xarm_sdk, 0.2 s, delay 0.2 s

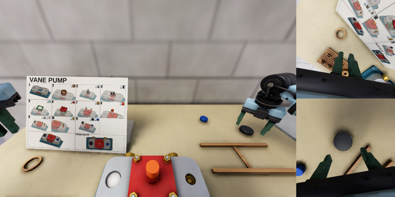R 579 -458 56, -1 -1 -100, -71 -70 1, 75. L 441 386 186, 1 0 -100, 50 -87 0, 14. Base. Camera 236 0 408, 86 0 -51, 0 -100 0
right.set_servo_cartesian([578.7, -457.8, 55.5, 179.4, -0.1, -45.6])
right.set_gripper_position(576)
left.set_servo_cartesian([441.3, 385.8, 185.7, 179.9, -0.4, 29.9])
left.set_gripper_position(107)
base.move(0.0, 0.0, 0.0)

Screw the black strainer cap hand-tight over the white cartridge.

right.set_servo_cartesian([586.3, -469.5, 50.1, 179.6, -0.4, -44.8])
left.set_servo_cartesian([441.1, 386.0, 185.6, 179.9, -0.4, 29.9])
